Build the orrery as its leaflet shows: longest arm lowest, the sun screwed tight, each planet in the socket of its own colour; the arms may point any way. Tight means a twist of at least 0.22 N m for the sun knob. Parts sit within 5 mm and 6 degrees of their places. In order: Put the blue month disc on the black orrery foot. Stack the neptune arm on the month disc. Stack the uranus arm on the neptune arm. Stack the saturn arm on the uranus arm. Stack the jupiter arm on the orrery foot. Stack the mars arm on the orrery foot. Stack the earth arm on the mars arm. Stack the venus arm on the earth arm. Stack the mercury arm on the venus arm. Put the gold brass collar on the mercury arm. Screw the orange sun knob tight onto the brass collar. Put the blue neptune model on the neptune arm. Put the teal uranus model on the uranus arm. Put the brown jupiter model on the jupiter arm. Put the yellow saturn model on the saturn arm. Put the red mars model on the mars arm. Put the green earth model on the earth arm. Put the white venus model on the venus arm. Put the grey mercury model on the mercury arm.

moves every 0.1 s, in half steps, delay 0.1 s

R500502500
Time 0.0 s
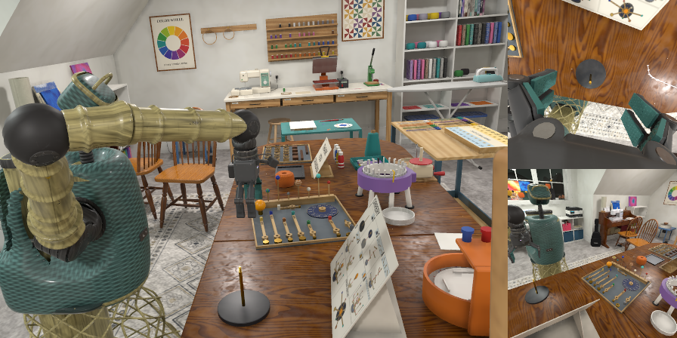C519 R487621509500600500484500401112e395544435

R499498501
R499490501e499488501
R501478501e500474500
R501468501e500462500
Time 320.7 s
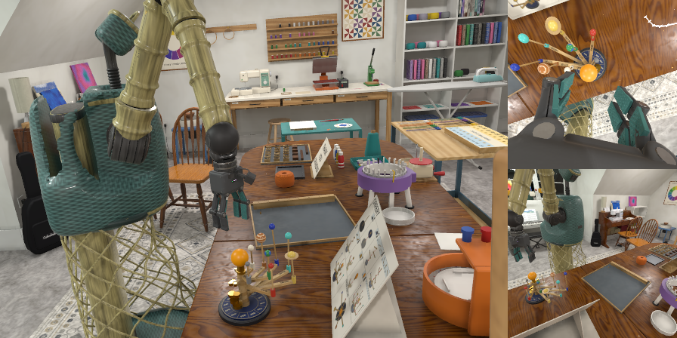C519 R473628508500600500434500425070e439471568

hold
hold
hold
hold
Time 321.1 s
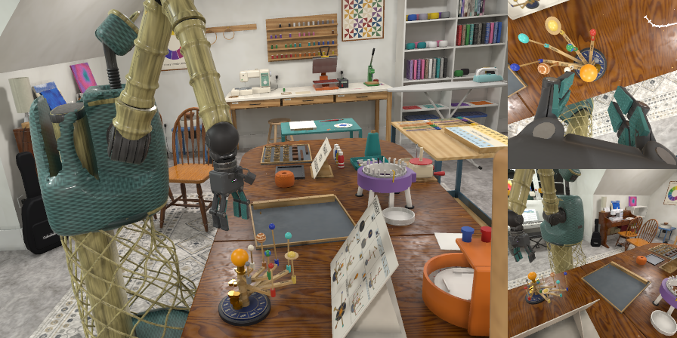C519 R473628509500600500434500425070e439471568

done
